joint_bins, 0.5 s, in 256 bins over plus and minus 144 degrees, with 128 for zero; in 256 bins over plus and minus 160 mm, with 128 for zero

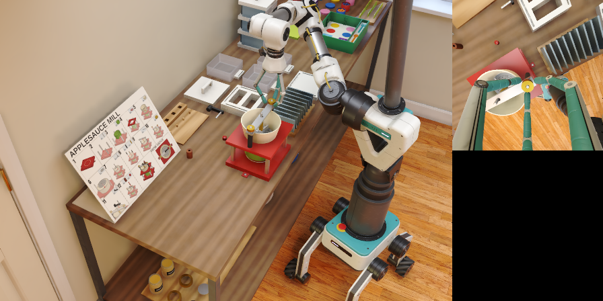R joints 72 129 -26 128 -51 103 57, 246 -384 998, 0 1 -100, -75 66 1, 33, tips 0 -23 199, 20 12 199, -21 11 200. Torso joints 155. Base. Camera 1375 553 2119, -50 -53 -69, -73 69 0

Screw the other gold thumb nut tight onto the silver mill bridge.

128 128 128 128 128 128 74 50 128 128 128 129 128 128 128 129 128 128 128 128 128
